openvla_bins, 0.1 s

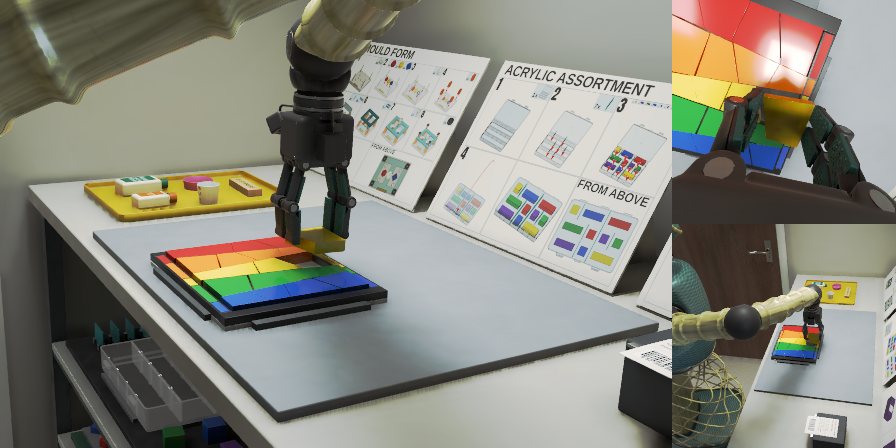R -31 1 1138, -6 96 28, 86 -9 49, 58. Base. Camera 1236, 3 -96 -27

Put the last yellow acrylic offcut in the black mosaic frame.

129 132 129 123 127 132 112 128 128 128
